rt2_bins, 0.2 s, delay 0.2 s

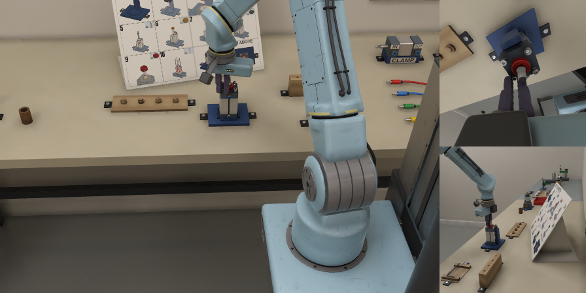R 257 -433 109, 0 0 -100, -97 24 0, 7. Camera 323 706 901, -4 -75 -66, -100 5 1

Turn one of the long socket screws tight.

0 129 126 128 128 128 54 255
